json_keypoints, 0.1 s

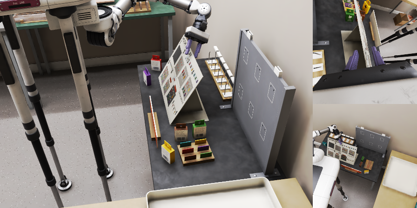R 656 -48 978, -48 -53 -70, -86 11 50, 40. Base. Camera 173 -1351 1769, 17 76 -62, 97 -26 -5
{"arm": {"points": [713.5, 15.6, 1062.5, 681.9, -51.3, 963.5, 630.7, -44.5, 993.1]}, "base": [0.0, 0.0, 0.000]}

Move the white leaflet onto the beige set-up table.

{"arm": {"points": [703.7, 6.0, 1050.8, 672.5, -60.9, 951.6, 621.2, -54.1, 981.0]}, "base": [-0.1, -0.1, 0.000]}
